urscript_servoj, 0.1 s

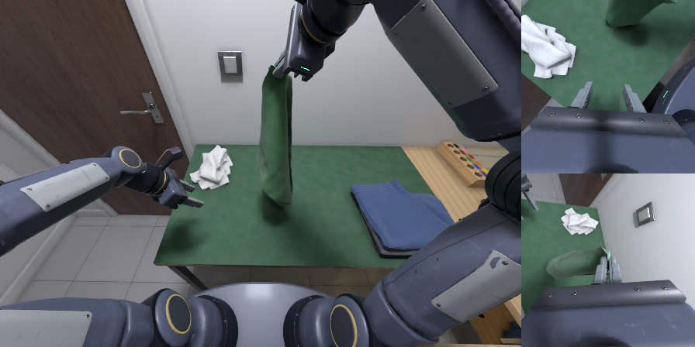R joints 6 18 68 66 -46 80 -41, 470 -39 1308, 62 34 -71, 78 -14 61, 4. L joints 27 -4 21 121 12 48 -72, 377 199 985, 28 -41 -87, -83 -56 0, 56. Torso joints 451. Base. Head 0 49. Camera 50 0 1462, 66 0 -75, 0 -100 0
servoj([0.0982, 0.3153, 1.1877, 1.1578, -0.8050, 1.3923, -0.7195]) # right
rq_move(246) # right
servoj([0.4797, -0.0785, 0.3679, 2.1104, 0.2012, 0.8399, -1.2550]) # left
rq_move(125) # left
set_torso([0.451])
set_base([0.000, 0.000, 0.0000])
set_head([-0.0003, 0.8514])

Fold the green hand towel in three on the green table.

servoj([0.0999, 0.3135, 1.1880, 1.1604, -0.8059, 1.3883, -0.7183]) # right
rq_move(251) # right
set_base([0.000, 0.000, -0.0001])
